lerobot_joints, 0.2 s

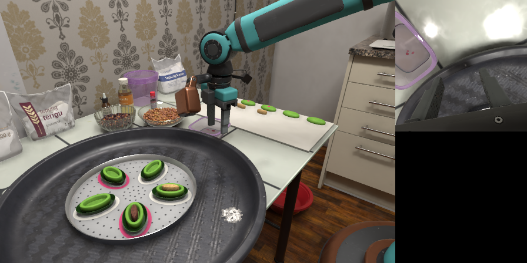R joints -4 2 112 1 66 -59, 647 40 98, 0 1 -100, -88 47 0, 54. Camera 343 678 449, 45 -76 -46, -87 -50 -2
{"j1.pos": -3.7, "j2.pos": 2.0, "j3.pos": 112.2, "j4.pos": 0.6, "j5.pos": 65.6, "j6.pos": -58.8, "grip.pos": 49}

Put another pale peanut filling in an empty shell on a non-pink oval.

{"j1.pos": 2.7, "j2.pos": 1.5, "j3.pos": 112.8, "j4.pos": 0.1, "j5.pos": 65.8, "j6.pos": -68.4, "grip.pos": 49}
